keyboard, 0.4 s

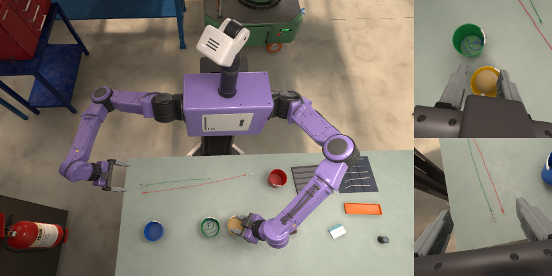R -351 993 257, 62 78 6, -5 11 -99, 94. L 117 1020 69, -53 83 18, 48 11 87, 46. Base. Camera 1208, 0 91 40, 100 0 0

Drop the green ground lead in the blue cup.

R> d2 f16 w6 k4 q8 l6
